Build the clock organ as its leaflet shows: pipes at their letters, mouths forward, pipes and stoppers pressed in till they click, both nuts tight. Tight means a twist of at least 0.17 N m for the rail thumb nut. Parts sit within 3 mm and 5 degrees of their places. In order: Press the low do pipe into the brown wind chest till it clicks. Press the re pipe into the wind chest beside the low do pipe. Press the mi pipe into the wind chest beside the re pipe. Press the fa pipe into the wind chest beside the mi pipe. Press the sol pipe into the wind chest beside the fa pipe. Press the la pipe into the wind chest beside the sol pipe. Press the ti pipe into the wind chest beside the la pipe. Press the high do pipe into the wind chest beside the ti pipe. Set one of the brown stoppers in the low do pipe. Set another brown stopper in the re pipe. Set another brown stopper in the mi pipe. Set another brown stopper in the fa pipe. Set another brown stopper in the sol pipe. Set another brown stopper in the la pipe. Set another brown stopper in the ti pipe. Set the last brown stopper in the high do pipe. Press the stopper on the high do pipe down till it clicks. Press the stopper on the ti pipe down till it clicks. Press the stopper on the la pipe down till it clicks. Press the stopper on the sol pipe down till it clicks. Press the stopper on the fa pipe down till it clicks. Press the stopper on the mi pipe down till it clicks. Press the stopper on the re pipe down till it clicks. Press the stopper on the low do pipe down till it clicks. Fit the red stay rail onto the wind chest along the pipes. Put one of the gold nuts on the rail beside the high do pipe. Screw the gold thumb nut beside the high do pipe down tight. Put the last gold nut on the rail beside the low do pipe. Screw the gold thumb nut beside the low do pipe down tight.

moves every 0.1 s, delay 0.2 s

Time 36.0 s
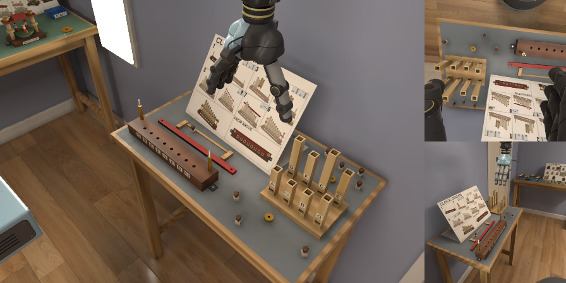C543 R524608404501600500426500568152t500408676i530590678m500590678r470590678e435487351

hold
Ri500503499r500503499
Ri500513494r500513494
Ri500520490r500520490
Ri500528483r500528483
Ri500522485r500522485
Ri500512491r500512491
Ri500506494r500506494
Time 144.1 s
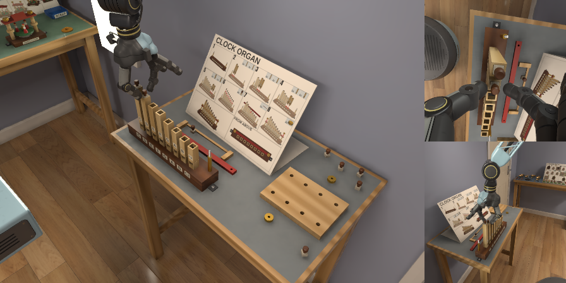C543 R452642462506600505566492575028t500473676i530614666m500524679r470621660e415488387

Rm500500499
Ri500504496r500502498
R500497500r500504496
R501486499
R504477496
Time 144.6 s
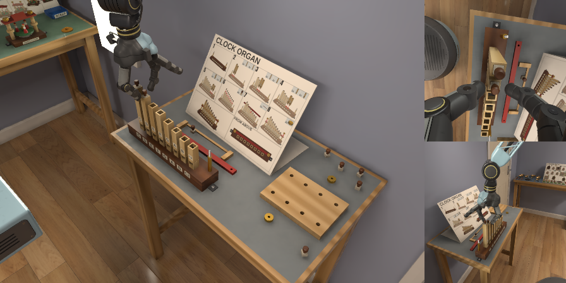C543 R452642462506600505566492575030t500472676i530624658m500525678r470622660e415488387

R516483484500502500500
R529496471500505500500r500503497
R539507463500507501500
R540510461500507500500
R540511461500508500500
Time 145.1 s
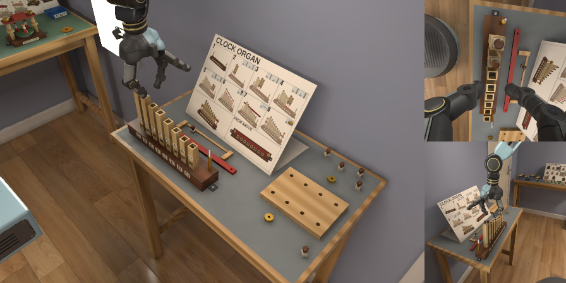C543 R462636452506600505570492571030t500472676i530625657m500525678r470621660e415485380

R540511461500509500500
R541511461500510500500r500503497
R541512461499511500500
R540512461499511500500
R540512461500511500500r500503497
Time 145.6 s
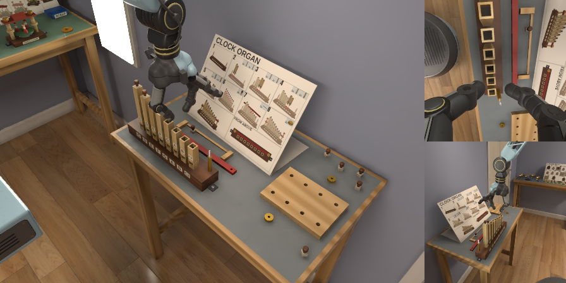C543 R483642431506600504581492558030t500472676i530625657m500525678r470620661e425487375

R540511461500511500500
R540511461500511499500r500503497
R540512461500511499500r500503497
R541511461500511500500r500503497
R541511460499511500500r500503497e526512488
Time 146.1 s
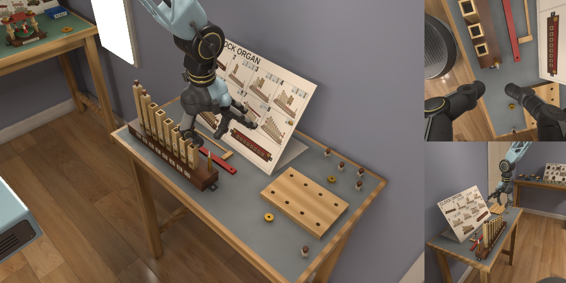C543 R504649411507600503591492541030t500472676i530625657m500525678r470618663e436491371

R540511461499511500500r500503497e526513488
R539513462500511500500
R540515462500511499500r500505496
R539518462500510499500r500506495
R538520463500509499500
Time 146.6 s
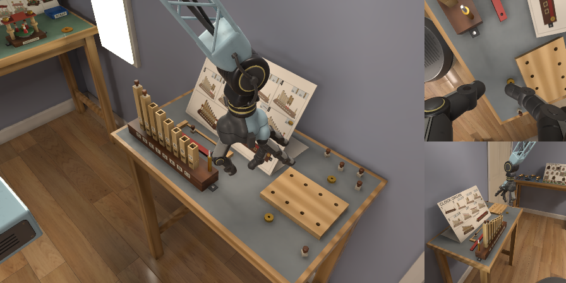C543 R525655391506600501597493522030t500472676i530625657m500525678r470616665e450499365

R537524464500509500500r500505496
R536527465500509500500r500505496
R535530466500508499500r500505496
R534530467500506499500r500503497
R532530468
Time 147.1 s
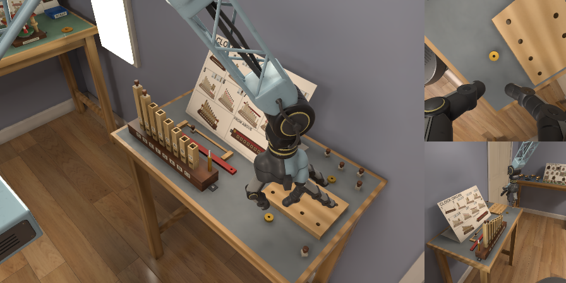C543 R545668372506600501600494506030t500472676i530625657m500525678r470622659e467511359

R530528471500501499500r500502498
R523523476
R517516483
R509508491
R503502497
